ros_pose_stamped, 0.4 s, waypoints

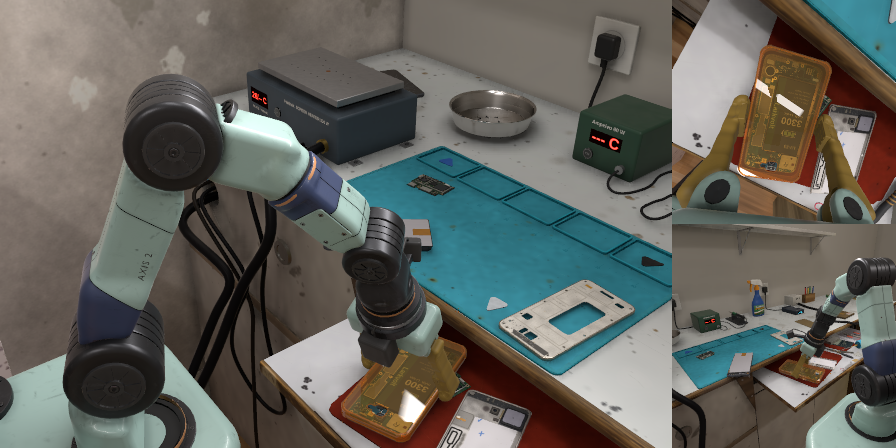R 350 -73 724, 34 12 -93, 34 -94 1, 81. Camera -74 -507 1283, 51 68 -52, 80 -60 -1
pose: {position: {x: 0.3502, y: -0.0726, z: 0.7240}, orientation: {x: -0.968, y: -0.171, z: -0.183, w: 0.028}}
gripper: {position: 0.0813}

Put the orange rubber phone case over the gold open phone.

pose: {position: {x: 0.3503, y: -0.0723, z: 0.7171}, orientation: {x: -0.969, y: -0.170, z: -0.180, w: 0.028}}
gripper: {position: 0.0750}
